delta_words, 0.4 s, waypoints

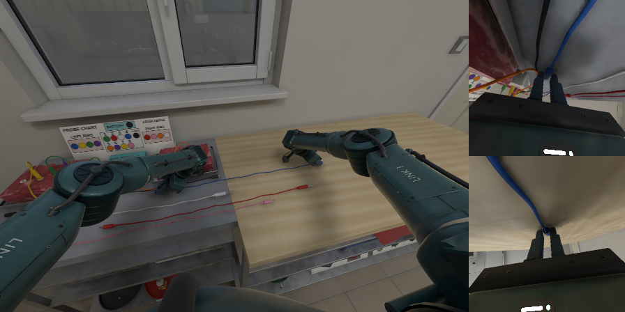R 372 498 579, 74 66 17, -23 1 97, 14. L -272 495 418, -72 70 -6, 24 17 -96, 14. Base. Head -14 39. Camera 514, 0 63 78, 100 0 0

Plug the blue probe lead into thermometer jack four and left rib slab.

R down 5 tipaway 0 L right 1 down 4 tipaway 0 B500500500
